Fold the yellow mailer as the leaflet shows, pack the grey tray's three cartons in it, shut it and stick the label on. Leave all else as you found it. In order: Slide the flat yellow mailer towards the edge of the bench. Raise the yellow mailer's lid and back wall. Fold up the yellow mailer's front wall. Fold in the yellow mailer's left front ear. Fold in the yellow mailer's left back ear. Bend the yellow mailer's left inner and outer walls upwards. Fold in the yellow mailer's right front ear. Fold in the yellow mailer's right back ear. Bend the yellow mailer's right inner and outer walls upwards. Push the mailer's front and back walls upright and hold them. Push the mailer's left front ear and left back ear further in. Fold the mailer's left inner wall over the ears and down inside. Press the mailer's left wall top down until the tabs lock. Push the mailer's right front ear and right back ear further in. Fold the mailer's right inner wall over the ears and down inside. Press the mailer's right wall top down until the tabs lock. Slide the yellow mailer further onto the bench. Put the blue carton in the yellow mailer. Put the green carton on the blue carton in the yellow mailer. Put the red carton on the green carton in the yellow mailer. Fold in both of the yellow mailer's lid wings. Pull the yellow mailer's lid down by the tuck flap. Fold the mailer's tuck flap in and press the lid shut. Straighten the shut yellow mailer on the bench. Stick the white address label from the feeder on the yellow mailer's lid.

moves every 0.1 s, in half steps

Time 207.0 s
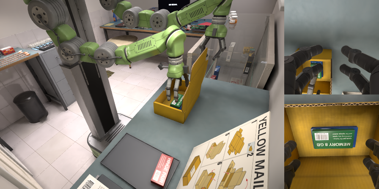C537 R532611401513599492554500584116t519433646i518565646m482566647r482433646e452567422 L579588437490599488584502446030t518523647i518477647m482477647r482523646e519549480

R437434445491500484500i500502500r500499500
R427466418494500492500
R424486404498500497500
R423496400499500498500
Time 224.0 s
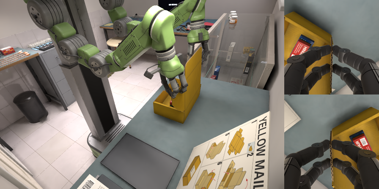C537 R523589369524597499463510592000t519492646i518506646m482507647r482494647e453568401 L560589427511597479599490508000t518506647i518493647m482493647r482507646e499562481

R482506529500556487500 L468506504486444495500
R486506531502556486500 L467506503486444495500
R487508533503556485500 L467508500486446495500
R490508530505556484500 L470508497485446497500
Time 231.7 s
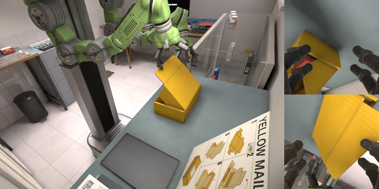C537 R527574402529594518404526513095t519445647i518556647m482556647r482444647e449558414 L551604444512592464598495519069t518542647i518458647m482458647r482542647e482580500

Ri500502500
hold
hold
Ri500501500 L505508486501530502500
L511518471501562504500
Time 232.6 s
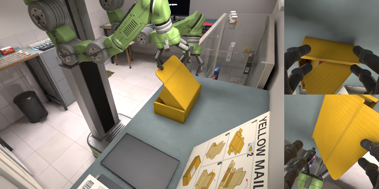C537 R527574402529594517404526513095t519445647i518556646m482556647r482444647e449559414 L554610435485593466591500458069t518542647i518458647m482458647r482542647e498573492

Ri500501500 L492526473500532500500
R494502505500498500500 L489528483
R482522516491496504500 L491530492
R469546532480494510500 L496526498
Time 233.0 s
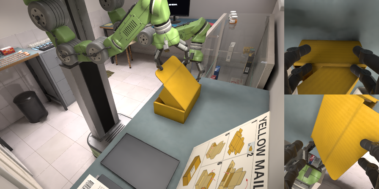C537 R526576403527595516404526511094t519445647i518555646m482556647r482444647e448559415 L553615431480593469584500446069t518542647i518458647m482456646r482541646e500573489

R461566538474494515500 L494524502
R464580535473496518500e470534543
R469592529473500518500i500503501e470536540 Lr500501501
R473596523473502518500e472538536 Lr500501501
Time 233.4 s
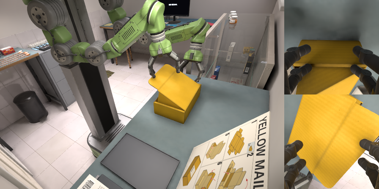C537 R518592410516599497401516504094t519445647i518555646m482556647r482444647e442567425 L553616431480592467584499446069t518542647i518458647m482457646r482542646e500573489

R479598516474504515500e477536533 L496522501
R486594511473508511500e479542529 Lm500501502r500502501e494510499
R488576507471508489500
R489554506468506469500i500502499 Lm500502502r500503501
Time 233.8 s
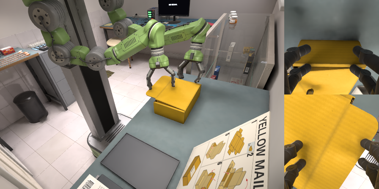C537 R514611413510597477401512506096t519445647i518556647m482556647r482444647e436578431 L553615431479592467584499446069t518542647i518458647m482456646r482541646e501573489

R491534502468504459500i500501499
R494524499471502462500 Lm500503502r500504501
R499518498473504465500 Lr500504501
R502516496476506465500 Lm500502502
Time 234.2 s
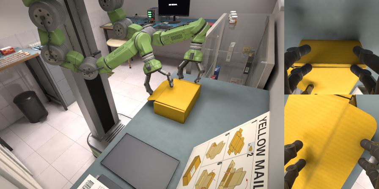C537 R513616413534583456408539503095t519445647i518556646m482556647r482444647e421591435 L553615431479592467584499446069t518542647i518458647m482457646r482543646e501573489

R505516494477504467500
R505514494477504467500t500501500i500499501r500501500
R506510491478504469500t500504500i500492501m500494500r500505500
R506506491483504471500t500509501i500484501m500485501r500514501 Lr500504501
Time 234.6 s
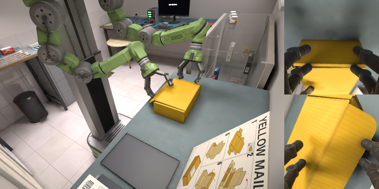C537 R514617412549565442419558497095t519446647i518557646m482557646r482445647e411596435 L553615431479592467584500446069t518542647i518458647m482457646r482543646e501573488

R507498490489504479500t500518499i500470499m500471499r500527499 Lm500501502
R510486490493502488500t500519499i500467498m500468498r500528498
R513478490497502492500t500512499i500476498m500474498r500519498
R514476492499502496500t500488500i500515500m500502499r500490499
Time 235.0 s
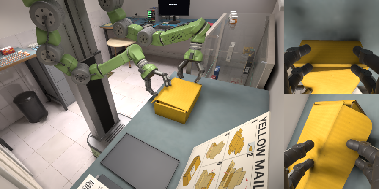C537 R514615411553556437425566495047t519466646i518529645m482548647r482460647e408597435 L553615431480592467584499446069t518542647i518458647m482458647r482543647e501573489

R516474491499504496500i500527501r500487499
R514474489t500496500i500522502m500491500r500495499
R513474487500504500500t500499500i500518500m500489501r500498500 Lm500500501
R514472489502504503500t500499500i500513499m500489501r500501500
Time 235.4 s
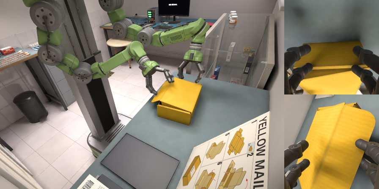C537 R516610409552555435425566496076t519456647i518548647m482556646r482452647e411596436 L553616431481592467584498446069t518542647i518458647m482458648r482544646e500574489

R516468491505504504500m500488501 Lm500499499r500502502
R517468489507502502500t500498500i500510499m500484501 Lr500501502
R519472488505502504500m500481501 Lm500499499
R517476487507502502500t500502500i500503500m500492502r500502500
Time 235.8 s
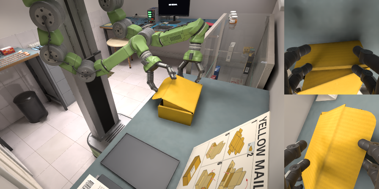C537 R518604407549558435422563498084t519452647i518552646m482558646r482452647e417594436 L553616431482592466584497446069t518542647i518458647m482457647r482545646e499575489

R515484486519496498500t500503500i500496500m500496501r500503500 Lr500500502
R512492486530492493500i500492500m500497501r500505500
R508496484531496484500i500489500m500497501r500505500 L496518501506500505500
R506500485529504475500t500503500i500487501m500497501r500505500 Lr500499502
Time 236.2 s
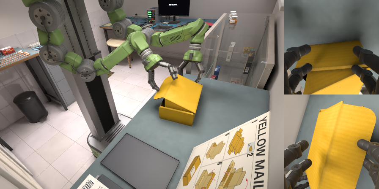C537 R520602405552566446424565505078t519455647i518548646m482562646r482456647e417593434 L553616431482592466584497446069t518542647i518458647m482457647r482545646e499575489

R503502485527510469500t500507500i500488501m500497501r500505500
R502504486526514468500t500495500i500493501m500497501r500505500
R503502485527514469500i500495501m500497501r500505500 Lr500497502
R503504485528510471500i500495500m500497501r500505500
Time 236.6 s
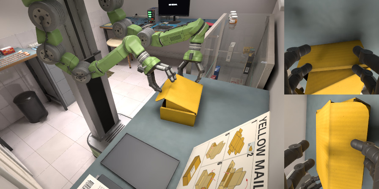C537 R519603402561563452440576524070t519453647i518539646m482565646r482462647e411594433 L553616431482592466584497446069t518542647i518458647m482457647r482546647e499575489

R503508490519504475500i500495500m500497501r500505500 Lr500496502
R500512497508502481500i500495500r500505500
R500516503501502484500i500495501r500505500 Lr500495502
R500516503499500488500r500505500 Lr500495501
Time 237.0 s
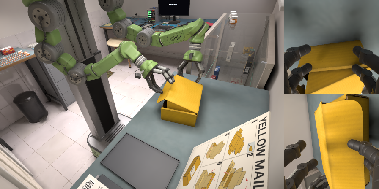C537 R518605402568558455450581530067t519450647i518533646m482565646r482467647e405596433 L553616431482592466584497446069t518542647i518458647m482457647r482545647e499575489

R500516503501500494500i500496501r500505500
R500512503504500502500i500496501r500505500 Lr500494501
R500508503511500511500i500496501r500504500 Lr500494501
R500506503515500519500i500495500r500505500
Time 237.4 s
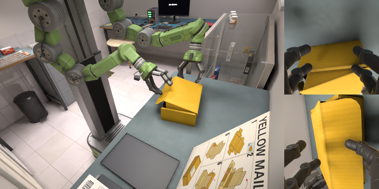C537 R517607403567561457448580532063t519450647i518529647m482564646r482472647e404597433 L553616431482592466584497446069t518542647i518458647m482457647r482545647e499575489

R500506503517502522500i500495500
R498506501518502524500t500508500i500493498m500490502r500508498 Lr500494501
R495508504521500527500t500517499i500483495m500476503r500518494
R494510505522500531500t500528496i500471488m500460499r500531486 Lr500493501
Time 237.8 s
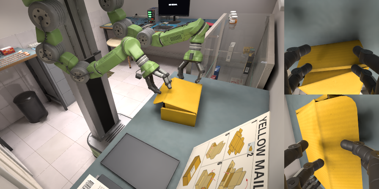C537 R516609404555576465436565541046t519458647i518520644m482557648r482481645e412593432 L553616431482592466584497446069t518542647i518458647m482457647r482544647e499575489

R494512505522500531500t500527494i500470485m500456495r500531484 Lr500493501
R495512504520500530500i500480490r500520489 Lr500493500
R498512501520500530500t500518495i500482494m500467489r500519495
R500514497519502528500t500493505i500533514m500494499r500459516
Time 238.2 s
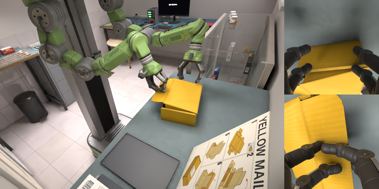C537 R514613405536590477424543548000t519481642i518492632m482530646r482511631e421587430 L553616431482592466584497446069t518542647i518458647m482457647r482545646e499575489

R503512498518502527500t500490506r500449517
R503512498515502523500t500488505m500495500r500439516 Lr500491501
R502510499513502517500t500496501i500529508m500490499r500456505
R500508500510502510500t500501499i500532509m500485498r500497500
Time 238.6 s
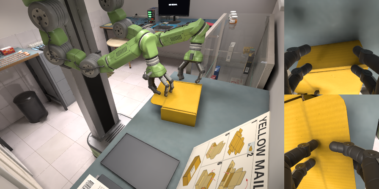C537 R514615405521597485418526551018t519470648i518504638m482537648r482457648e429582428 L553616430482592466584497446069t518542647i518458647m482457647r482543646e499574489

R498506501i500537510m500483497r500514499
Rt500511497i500510507m500484495r500510498
Rt500521493i500495501m500470490r500519495
R500506500507502502500t500525490i500486496m500462486r500524493
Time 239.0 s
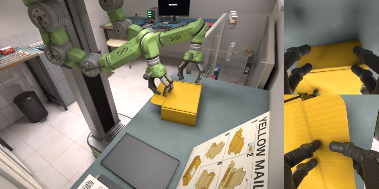C537 R513615405520597485418525551010t519477646i518503637m482535647r482468646e430582427 L553616431482592466584497446069t518542647i518458647m482457647r482544646e499575489

Rt500516494i500494500m500472491r500514497 Lr500490502
Rt500507499i500504504m500484496r500497502
R503510498t500502501i500512507m500491499r500485504
Rt500499502i500515508m500495500r500482504
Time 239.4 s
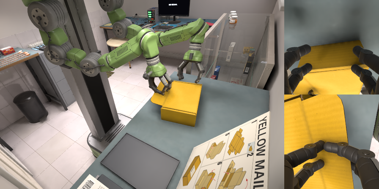C537 R513615405520597486417524551000t519483644i518497638m482530646r482476645e430581427 L553616431482592466584497446069t518542647i518458647m482457647r482544647e500574489

Rt500497502i500516507m500496500r500485502 Lr500490501
Rt500495502i500516507m500497499r500489501
Rt500494502i500517507m500497499r500492500 Lr500490500
Rt500493503i500517507m500497499r500494500
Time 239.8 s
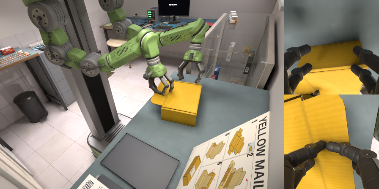C537 R513615405520597486418524551000t519484643i518500639m482535647r482460647e430581427 L553616431482592466584497446069t518542647i518458647m482457647r482543647e500574489

Ri500518507m500497499r500495500
Rt500493503r500496500
Rm500496499
R496508501t500491503i500520508m500497499r500498500
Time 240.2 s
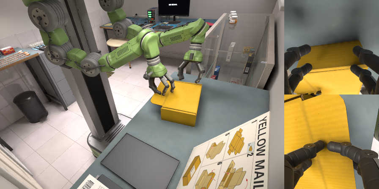C537 R514615405520597486418524552003t519482644i518501639m482537647r482455647e431581427 L553616430482592466584497446069t518542647i518458647m482457647r482543647e500574489

R492506503t500481504i500532510m500505500r500495500
R488504504t500470503i500547509m500514500r500491500
R486500505t500469500i500548506m500515499r500491499
R488498501t500474498i500539498 L492512503
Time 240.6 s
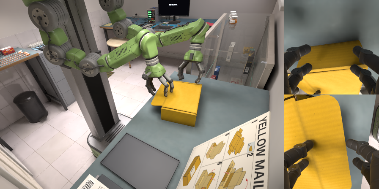C537 R511616406519597487418523552064t519459647i518540648m482549647r482448647e429582428 L553616431482592466584497446069t518542647i518458647m482457647r482542646e499575489

Rt500478498i500519498 L492500503
R499486498t499483498i500507499r500498500 L494488502
R495460496t499495499i500499500 L496476501r500496500
R489438496t500504501 L497472500501498502500t500504500i500496500m500496500r500508500
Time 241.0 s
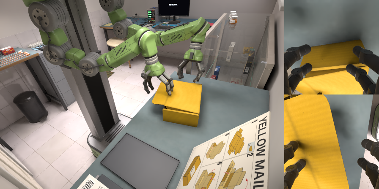C537 R511612406519597488418522553104t518438645i518557646m482555647r482444646e428580427 L553614431480593468584500446069t518542647i518458647m482457647r482535647e500572489

R486430495t500507501 L493482498500492500500t500510500i500490500m500490500r500517500
R488432494499496498500 L492492496500488500500t500515500i500485500m500485500r500522500
R491434489498490497500 L494496495500488500500t500517500i500483500m500483500r500522500
R493436485496484495500 L496496495500488500500r500514499
